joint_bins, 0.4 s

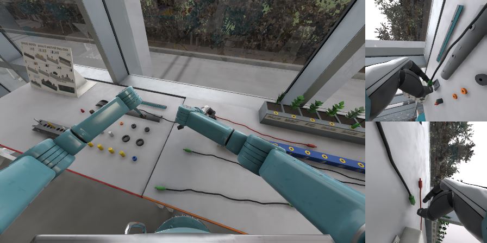R joints 58 -1 -67 57 -12 -101 47, 580 -162 41, -11 -71 -69, 97 -23 9, 10, tips 15 29 125, 16 65 125, 6 43 74. L joints 55 27 -52 83 -5 -85 22, 632 305 105, 9 68 -73, -100 6 -7, 2, tips 12 -34 124, 16 -58 126, 7 -45 64. Torso joints 303. Base. Head 0 50. Camera 147 0 554, 64 0 -77, 0 -100 0

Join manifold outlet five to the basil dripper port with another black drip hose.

129 129 126 141 129 129 119 28 128 128 128 128 128 128 128 128 128 129 129 127 132 125 125 126 0 128 128 128 128 128 128 128 128 128 128 128 128 128 128 128
